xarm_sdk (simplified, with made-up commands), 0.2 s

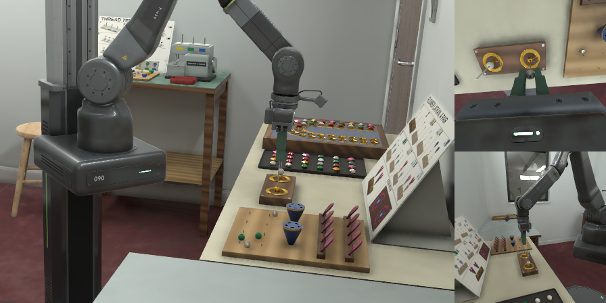R 423 293 107, 0 -1 -100, 70 -71 1, 16. Base. Camera 1569 -739 538, -77 58 -27, 59 81 6
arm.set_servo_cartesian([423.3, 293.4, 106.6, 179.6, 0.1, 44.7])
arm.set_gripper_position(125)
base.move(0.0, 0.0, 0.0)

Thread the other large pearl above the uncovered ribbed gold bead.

arm.set_servo_cartesian([423.1, 293.4, 77.1, 179.7, 0.2, 44.7])
arm.set_gripper_position(0)
base.move(0.1, -0.1, 0.0)
